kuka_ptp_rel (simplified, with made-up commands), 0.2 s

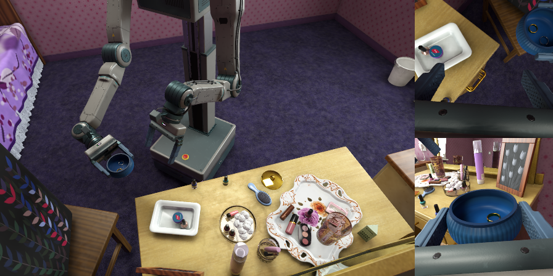R joints 39 -15 32 79 -66 72, 697 155 910, 17 98 -10, 98 -17 0, 91. L joints 13 12 110 17 -87 -5, 615 284 978, 56 -10 -82, -18 -98 0, 104. Torso joints 863. Camera 972 683 1655, -55 -32 -77, -49 87 -1

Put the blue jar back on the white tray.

R: PTP_REL {A1 -0.03, A2 -0.02, A3 0.06, A4 -0.04, A5 0.01, A6 0.03}
R: GRIP(81.4)
L: PTP_REL {A1 3.01, A2 -7.07, A3 -3.81, A4 -6.18, A5 0.40, A6 -3.64}
